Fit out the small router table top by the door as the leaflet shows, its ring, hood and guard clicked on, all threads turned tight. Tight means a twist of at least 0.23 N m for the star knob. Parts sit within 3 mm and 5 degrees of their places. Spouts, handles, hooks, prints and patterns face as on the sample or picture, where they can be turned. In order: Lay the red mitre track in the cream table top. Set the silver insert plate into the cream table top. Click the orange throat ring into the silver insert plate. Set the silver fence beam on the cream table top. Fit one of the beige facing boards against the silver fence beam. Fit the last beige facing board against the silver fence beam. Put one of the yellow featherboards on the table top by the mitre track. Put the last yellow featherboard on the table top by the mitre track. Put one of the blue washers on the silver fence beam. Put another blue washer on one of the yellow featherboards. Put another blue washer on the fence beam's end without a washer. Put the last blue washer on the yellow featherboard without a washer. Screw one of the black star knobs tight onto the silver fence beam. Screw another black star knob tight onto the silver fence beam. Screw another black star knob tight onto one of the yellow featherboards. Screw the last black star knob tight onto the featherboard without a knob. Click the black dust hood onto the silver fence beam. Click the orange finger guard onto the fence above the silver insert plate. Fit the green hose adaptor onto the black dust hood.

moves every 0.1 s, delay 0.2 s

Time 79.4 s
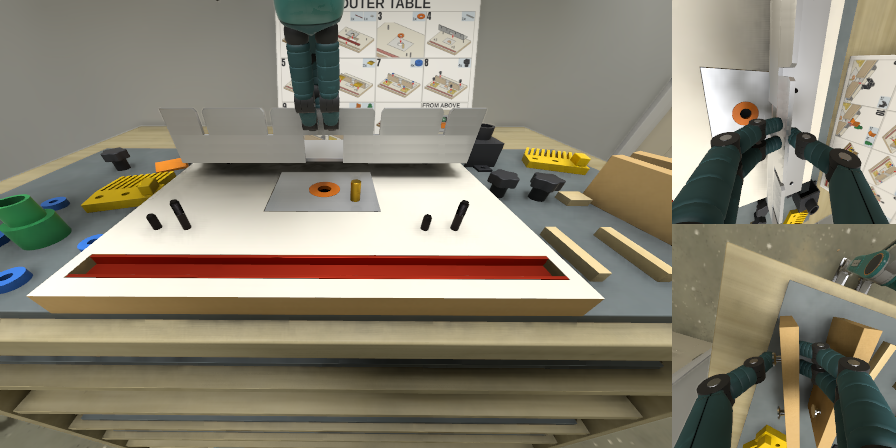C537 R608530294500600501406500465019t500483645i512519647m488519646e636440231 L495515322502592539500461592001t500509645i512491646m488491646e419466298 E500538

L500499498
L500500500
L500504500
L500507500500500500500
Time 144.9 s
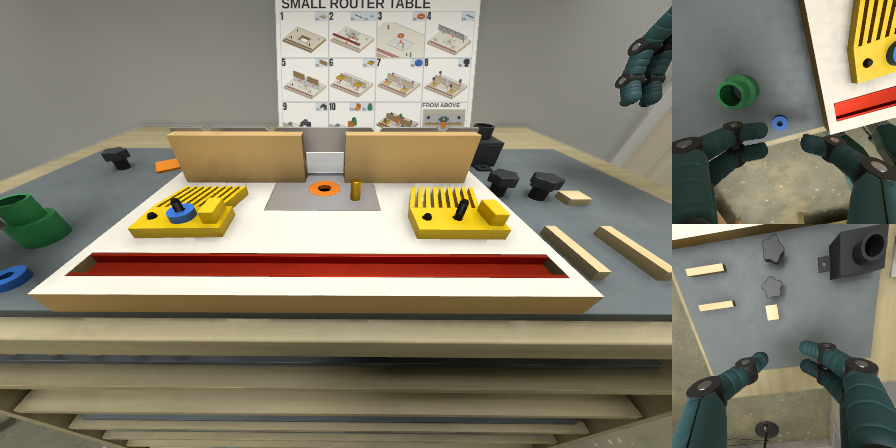C539 R589513323500600500507500600034t500474645i512525646m488525647e630455261 L426532281501600499594499467031t500525630i512477631m488477631e364456245 E500538

L500508500
hold
hold
hold
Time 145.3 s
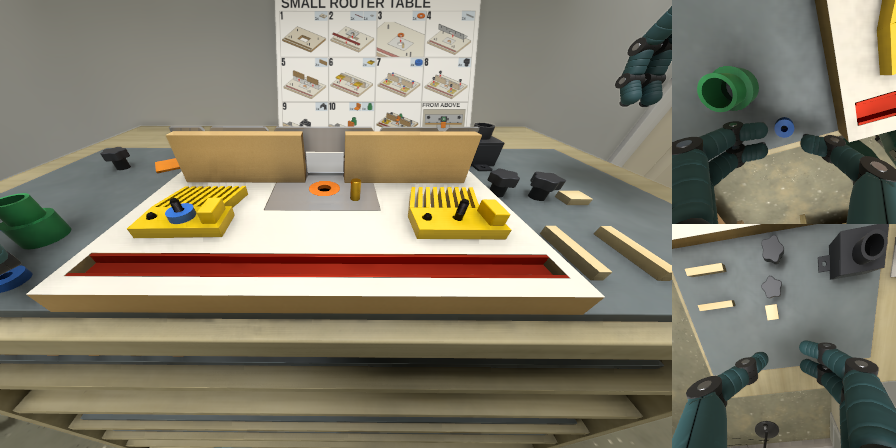C537 R591510321500600500509500600034t500474645i512525646m488525647e630452257 L426535281501600499593499464031t500525630i512477631m488477631e363456246 E500538

hold
L501504501500499501500
L501508501
L500511500
L499513500
L500511500
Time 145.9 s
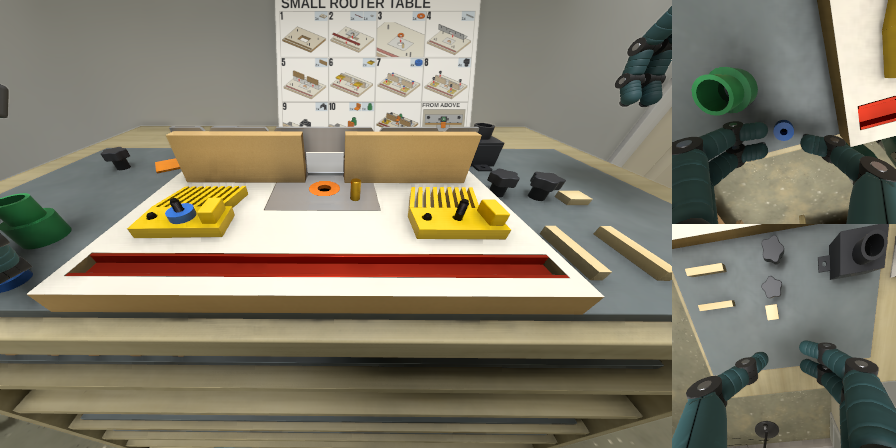C537 R591510321500600500509500600034t500474645i512525646m488525647e630452257 L426537282500600499594500465031t500525630i512477631m488477631e364458248 E500538

L501508500
L500504500
hold
Lt500500499
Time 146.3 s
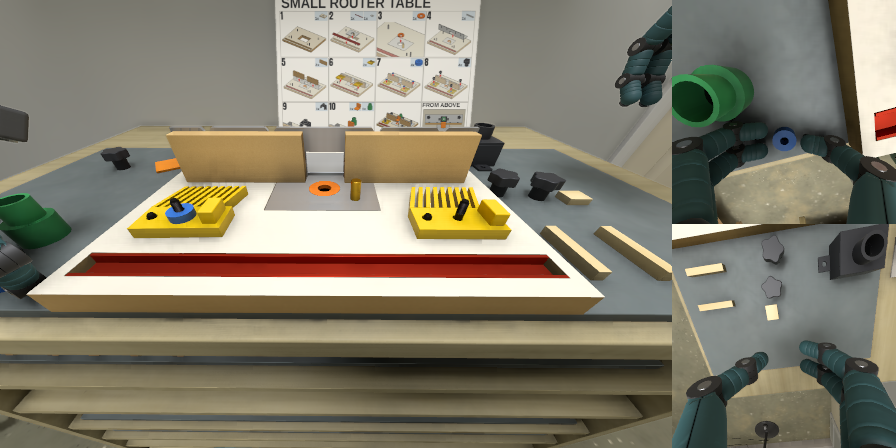C537 R591510321500600500509500600034t500474645i512525646m488525647e630452257 L426541282500600499594500465031t500525630i512477631m488477631e364460248 E500538

Lt500494500i500504500m500504500
Lt500493500i500505500m500505500
Lt500495500i500505500m500505500
Lt500497500i500505500m500505500
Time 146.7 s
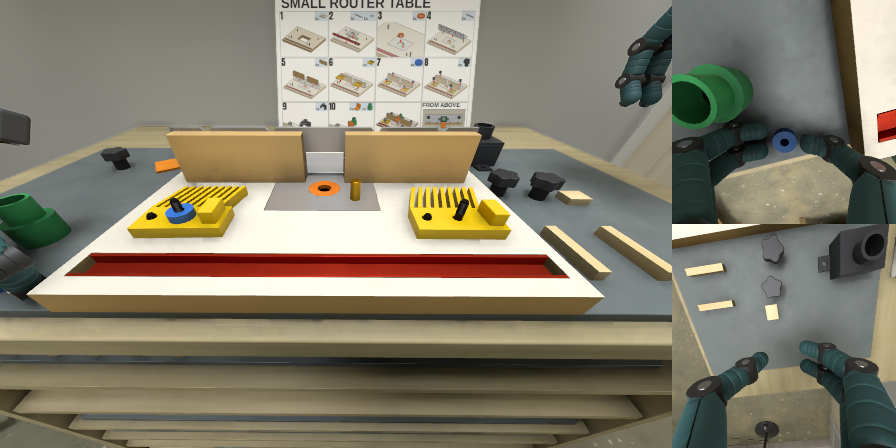C537 R591510321500600500509500600034t500474645i512525646m488525647e630452257 L426542282500600499594500465027t500523630i512478631m488478631e364460248 E500538

Lt500498500i500505500m500505500
Li500505500m500505500
Lt500502500i500505500m500501500
Li500502500
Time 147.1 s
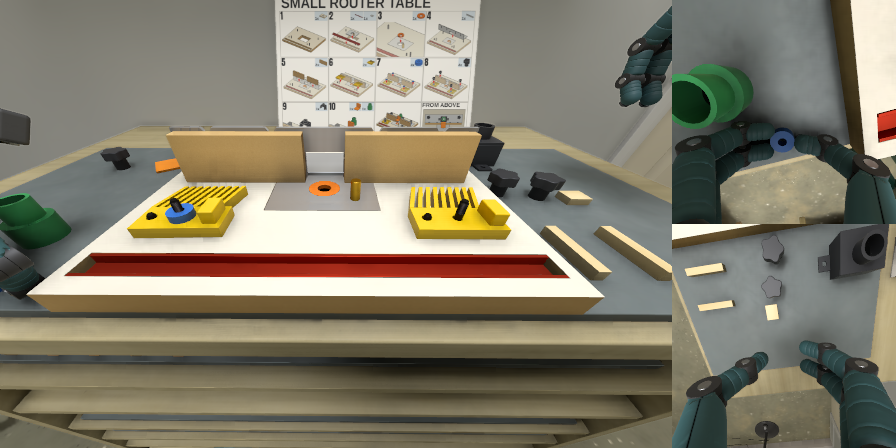C537 R591510321500600500509500600034t500474645i512525646m488525647e630452257 L426542282500600499594500465018t500519630i512484631m488483631e364460248 E500538

Lt500499499i500501499m500502499
Lt500496498m500503499
Lt500497498m500502499
Lt500497499m500502499
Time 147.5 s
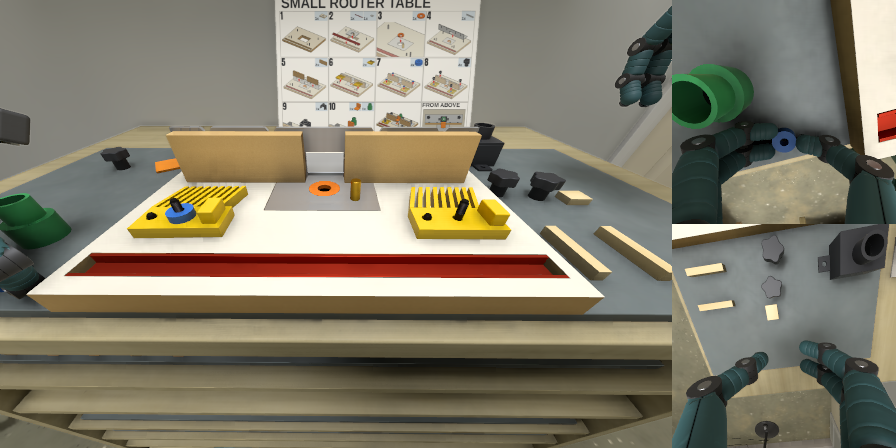C537 R591510321500600500509500600034t500474645i512525646m488525647e630452257 L426542282500600499594500465018t500520630i512486631m488484631e364460248 E500538

Li500501499
Li500502500m500503499
Lt500497499
hold
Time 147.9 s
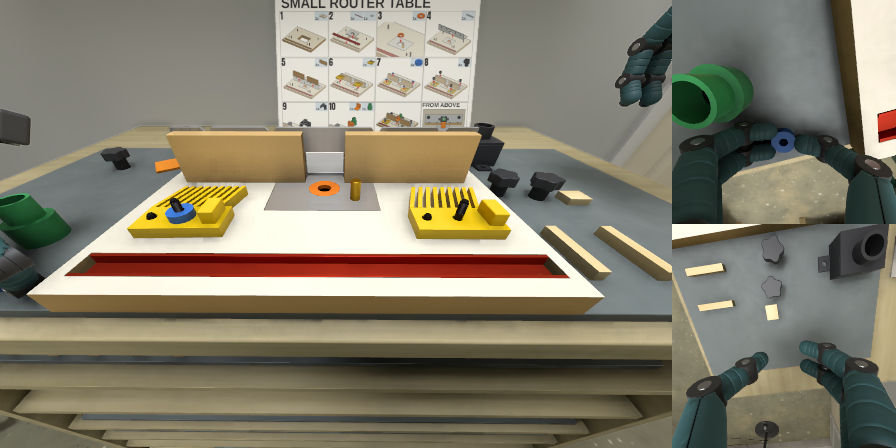C537 R591510321500600500509500600034t500474645i512525646m488525647e630452257 L426542282500600499594500465016t500518629i512485630m488485631e364460248 E500538

L500495500i500502499
L500489500m500504499
L500479500
L502471501
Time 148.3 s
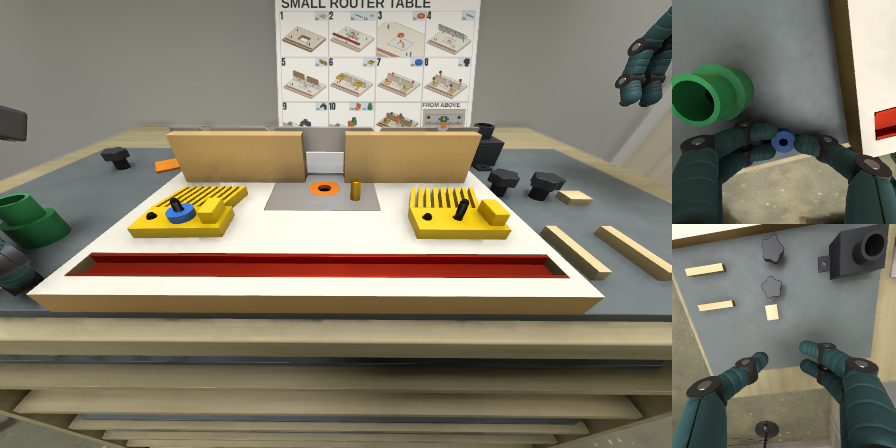C537 R591510321500600500509500600034t500474645i512525646m488525647e630452257 L426540282500600499594500465016t500518629i512486631m488485631e364460248 E500538

L509465505500503500500
L519464509500507500500m500504498e507494517
L533467515500511500500
L544472521499515500500t500497499i500503499
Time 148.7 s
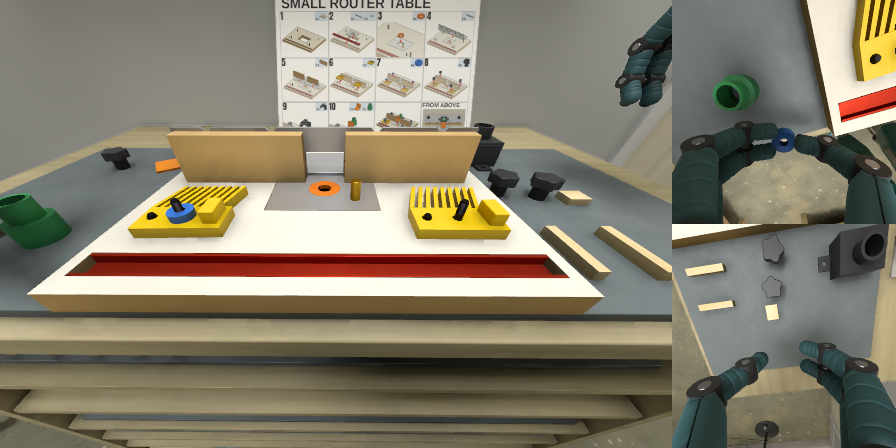C539 R589513323500600500507500600034t500474645i512525646m488525647e630455261 L428530282500600499593500464016t500518629i512486631m488485631e364458245 E500538

L552480523499518500500
L556485522500519500500
L559490518500520500500t500496499e550512554
L560493516500520500500
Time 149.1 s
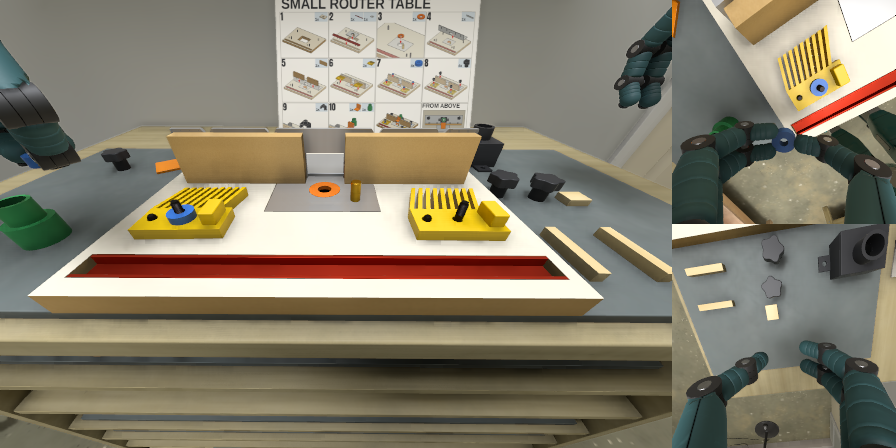C537 R591511321500600500509500600034t500474645i512525646m488525647e630453257 L448517292500600499581500441016t500518629i512486631m488485631e375461268 E500538

L561496513501520499500
L561498510500521499500
L561500506500521500500i500503498
L562503502501521500500
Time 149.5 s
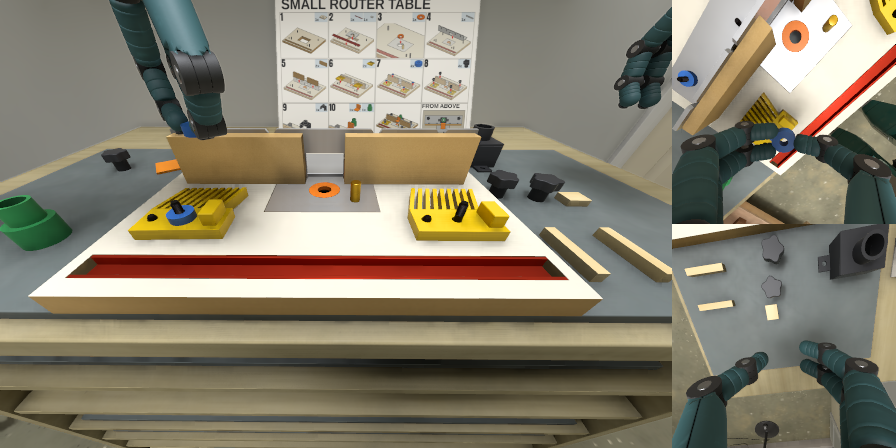C537 R591511321500600500509500600034t500474645i512525646m488525647e630453257 L474514299500600499559499420015t500518630i512486631m488485631e398465289 E500538

L562506499501521499500m500505497
L561507496500521499500
L560510493500521499500
L557513490500520499500
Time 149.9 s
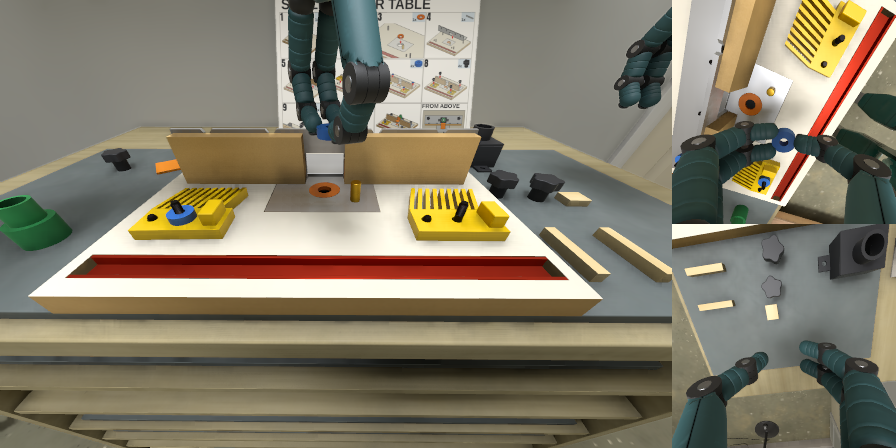C537 R591511321500600500509500600034t500474645i512525646m488525647e630453257 L501516299499600499531499405015t500518630i512486631m488485631e425467299 E500538

L548515489501517499500
L537516491501513499500
L522514494500507500500
L510511497500503500500
